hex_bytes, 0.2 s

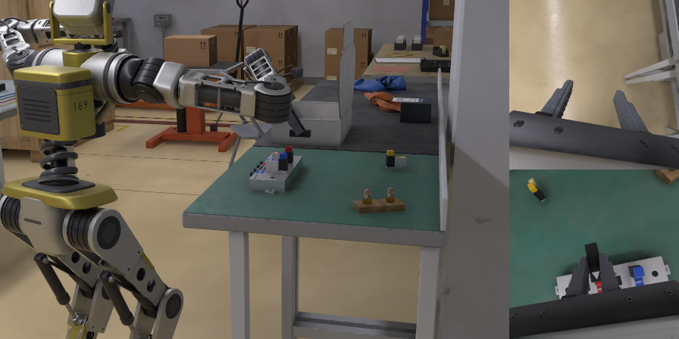R 115 406 1837, 52 85 -13, -25 0 -97, 17. L -415 334 2206, 26 87 43, 85 0 -52, 64. Base. Camera 1340, 0 27 96, 100 1 0

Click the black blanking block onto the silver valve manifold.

6689167D081E8067FEFF68008008008008008006BD800800800
